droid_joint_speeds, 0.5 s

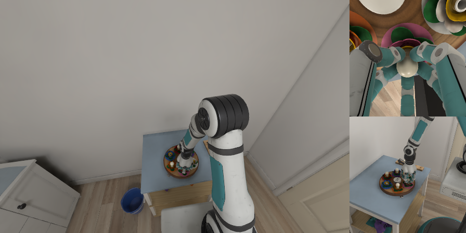R joints -8 25 133 1 21 167, 427 57 72, 0 1 -100, -94 -35 0, 22, tips 0 -19 146, 17 -6 146, 11 15 146, -12 16 147, -19 -7 146. Torso joints 676. Base. Camera 28 176 873, 77 -10 -63, -13 -99 0

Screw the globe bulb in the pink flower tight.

[0.00, 0.01, -0.01, -0.01, 0.01, -0.64, 0.83, 0.000, -0.016, 0.005, 0.023, -0.009, 0.009, 0.016, 0.018, 0.008, -0.012, 0.022, 0.009, -0.022, -0.008, 0.008, 0.000, 0.000, 0.000, 0.000]
